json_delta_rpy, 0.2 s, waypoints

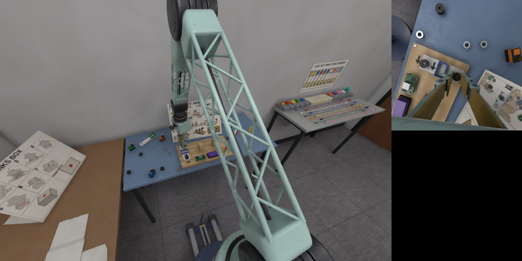R 774 51 53, 0 0 -100, 97 25 0, 26. Base. Camera 59 184 826, 71 -23 -66, -31 -95 0

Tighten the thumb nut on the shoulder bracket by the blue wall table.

{"arm": {"position": {"x": 0.0, "y": 0.2, "z": 0.1}, "rotation": {"roll": 0.0, "pitch": 0.0, "yaw": -20.0}, "grip": 0.00}, "base": {"forward": 0.0, "left": -0.1, "turn_left": 0.0}}
